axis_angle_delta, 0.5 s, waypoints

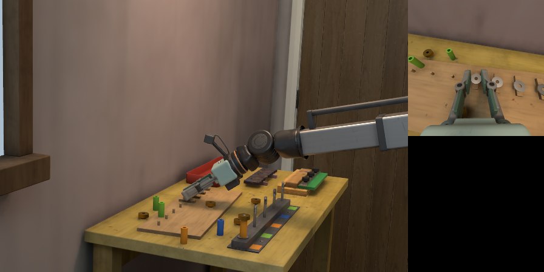R 1000 21 811, 79 22 -57, 27 -96 0, 21. Camera 415 1450 1220, 35 -92 -17, -93 -37 4

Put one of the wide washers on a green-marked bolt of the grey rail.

position: -15.3 10.0 5.9; rotation: 0.03 0.00 1.00 8.0; gripper: 1.1
